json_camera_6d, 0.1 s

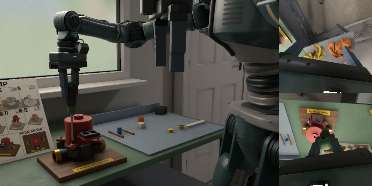R -214 -4 846, 0 99 17, -54 14 -83, 31. L 47 -53 464, 0 99 17, 13 17 -98, 110. Base. Camera 393, 0 -99 -17
{"right": {"position": [-0.214, -0.004, 0.846], "rotation": [0.840, 0.096, -0.533, -0.542, 0.141, -0.828], "gripper": 0.031}, "left": {"position": [0.047, -0.053, 0.464], "rotation": [0.992, -0.024, 0.125, 0.127, 0.170, -0.977], "gripper": 0.110}, "base": [0.000, 0.000, 0.000]}

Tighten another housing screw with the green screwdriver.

{"right": {"position": [-0.212, -0.003, 0.848], "rotation": [0.442, 0.158, -0.883, -0.897, 0.074, -0.436], "gripper": 0.022}, "left": {"position": [0.047, -0.053, 0.465], "rotation": [0.992, -0.024, 0.125, 0.127, 0.170, -0.977], "gripper": 0.110}, "base": [0.000, 0.000, 0.000]}
